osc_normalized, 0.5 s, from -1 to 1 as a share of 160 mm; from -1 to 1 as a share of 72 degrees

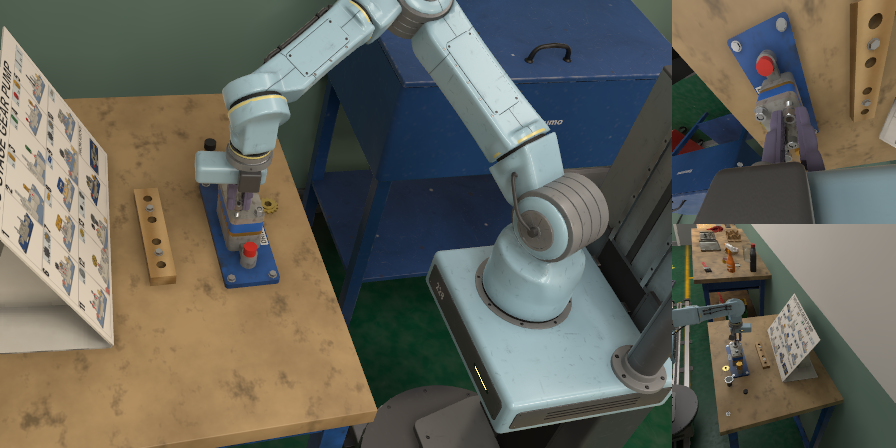R 517 -168 115, 0 0 -100, 99 -14 0, 12. Camera 821 788 1071, -32 -65 -69, -94 28 17

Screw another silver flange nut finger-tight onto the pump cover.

[0.003, 0.004, -0.034, -0.007, 0.001, 0.000, 1.00]
